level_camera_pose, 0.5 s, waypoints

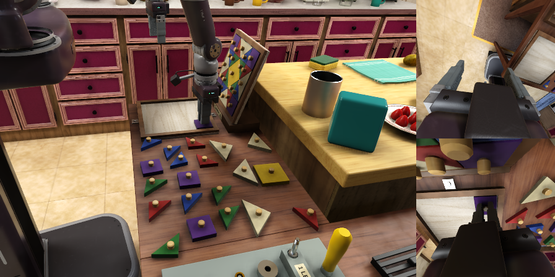R 9 464 811, 0 100 0, 38 0 -93, 12. L -175 305 1135, 1 100 0, 42 0 -91, 94. Base. Camera 502, 3 55 83, 100 -5 0
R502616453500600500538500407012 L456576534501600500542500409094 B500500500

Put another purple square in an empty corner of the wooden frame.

R502617452500600500538500407027 L456576534500600500542500409094
